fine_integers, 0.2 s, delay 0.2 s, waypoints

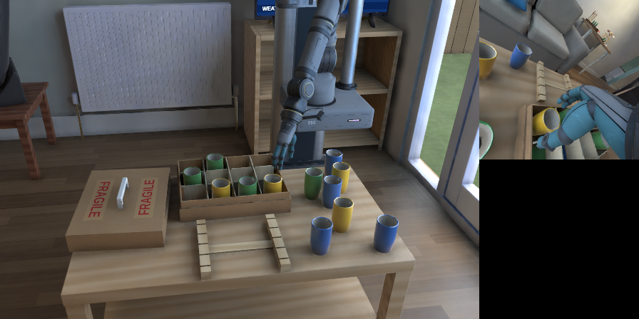R 453 -202 601, 0 0 -100, 78 -63 0, 66, tips 13 0 105, 18 78 106, 3 79 106. Base. Camera 1572 -478 1256, -86 11 -49, 12 99 0
45276,-20210,60063,28328,13514,-3,6591,1276,-8,10465,1788,7836,10561,322,7851,10551,0,0,0

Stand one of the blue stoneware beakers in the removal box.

48329,-9100,59497,28230,13692,-9,6597,1287,-42,10461,1784,7857,10559,327,7872,10552,3,91,0
